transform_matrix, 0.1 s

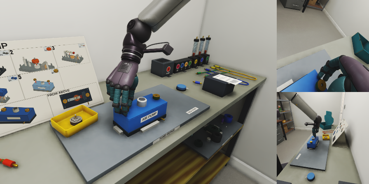R 482 284 97, 1 1 -100, -68 74 0, 31, tips 15 24 124, 24 69 125, 6 70 125, -10 41 66, -21 39 59. Camera 72 455 369, 80 -41 -45, -43 -90 5
matrix: -0.735 -0.678 0.007 0.482 -0.678 0.735 0.006 0.284 -0.009 0.000 -1.000 0.097; gripper: 0.031; thumb: 0.015 0.024 0.124; index: 0.024 0.069 0.125; middle: 0.006 0.070 0.125; ring: -0.010 0.041 0.066; little: -0.021 0.039 0.059

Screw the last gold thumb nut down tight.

matrix: -0.290 -0.957 0.000 0.484 -0.957 0.290 -0.001 0.285 0.001 -0.001 -1.000 0.097; gripper: 0.021; thumb: 0.015 0.028 0.124; index: 0.024 0.064 0.125; middle: 0.006 0.065 0.125; little: -0.022 0.039 0.059
